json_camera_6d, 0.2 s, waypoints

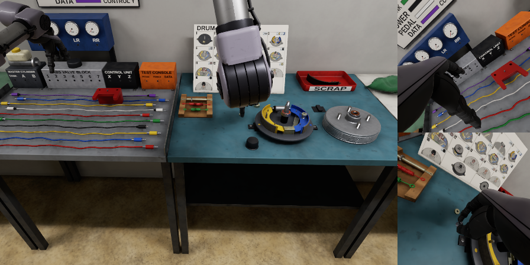R 168 -79 1017, 1 78 63, 29 -60 75, 0, tips 14 36 125, 21 58 126, 5 43 65, -12 42 57, -27 39 52. L -522 -259 993, 1 78 63, -3 63 -78, 96, tips 15 12 123, 26 -105 124, 5 -106 125, -16 -106 122, -40 -102 103. Base. Camera 635, -1 -78 -63
{"right": {"position": [0.168, -0.079, 1.017], "rotation": [-0.958, -0.172, 0.230, 0.287, -0.601, 0.746], "gripper": 0.000, "thumb": [0.014, 0.036, 0.125], "index": [0.021, 0.058, 0.126], "middle": [0.005, 0.043, 0.065], "ring": [-0.012, 0.042, 0.057], "little": [-0.027, 0.039, 0.052]}, "left": {"position": [-0.522, -0.259, 0.993], "rotation": [0.999, 0.011, -0.031, -0.031, 0.626, -0.779], "gripper": 0.096, "thumb": [0.015, 0.012, 0.123], "index": [0.026, -0.105, 0.124], "middle": [0.005, -0.106, 0.125], "ring": [-0.016, -0.106, 0.122], "little": [-0.040, -0.102, 0.103]}, "base": [0.000, 0.000, 0.000]}

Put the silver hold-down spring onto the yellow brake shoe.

{"right": {"position": [0.211, -0.088, 0.993], "rotation": [-0.958, -0.172, 0.230, 0.287, -0.601, 0.746], "gripper": 0.000, "thumb": [0.017, 0.045, 0.122], "index": [0.020, 0.048, 0.123], "middle": [0.005, 0.044, 0.063], "ring": [-0.012, 0.043, 0.056], "little": [-0.027, 0.040, 0.051]}, "left": {"position": [-0.522, -0.259, 0.993], "rotation": [0.999, 0.012, -0.030, -0.031, 0.626, -0.779], "gripper": 0.096, "thumb": [0.015, 0.012, 0.123], "index": [0.026, -0.105, 0.124], "middle": [0.005, -0.106, 0.125], "ring": [-0.016, -0.106, 0.122], "little": [-0.040, -0.102, 0.103]}, "base": [0.000, 0.000, 0.000]}
